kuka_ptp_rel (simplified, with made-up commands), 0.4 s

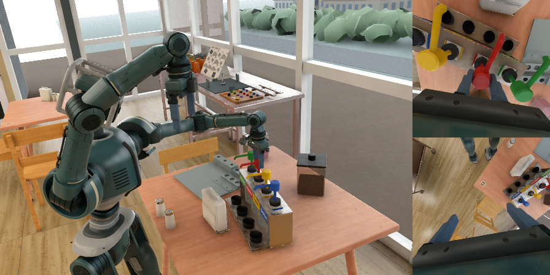R joints 155 7 -125 52 -27 115 -142, 406 -94 1467, 0 0 -100, 0 100 0, 110. L joints 80 56 -70 76 82 -100 57, 525 400 1074, 1 -1 -100, -62 78 -1, 35. Torso joints 480. Base. Camera 788 -996 1804, -31 87 -38, 95 30 -8

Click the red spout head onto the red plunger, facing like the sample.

L: PTP_REL {A1 -0.30, A2 0.01, A3 -0.02, A4 -0.03, A5 -0.06, A6 0.32, A7 -0.04}
L: GRIP(49.4)
